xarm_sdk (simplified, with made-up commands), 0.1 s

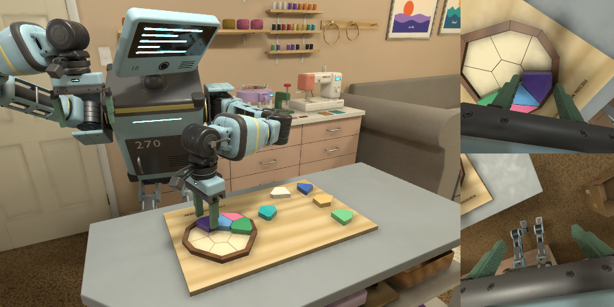R 389 -166 1142, 0 0 -100, 0 -100 0, 110. L 566 117 907, 0 0 -100, -90 -44 0, 58. Camera 1156 67 1302, -92 18 -35, 21 98 -3
right.set_servo_cartesian([389.3, -165.9, 1142.0, -180.0, 0.0, 0.0])
right.set_gripper_position(850)
left.set_servo_cartesian([566.5, 117.0, 907.2, 179.8, 0.1, -63.7])
left.set_gripper_position(445)

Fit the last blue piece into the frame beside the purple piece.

right.set_servo_cartesian([389.0, -165.7, 1142.1, -180.0, 0.0, 0.0])
left.set_servo_cartesian([557.0, 145.9, 928.1, 179.8, 0.1, -57.2])
left.set_gripper_position(456)
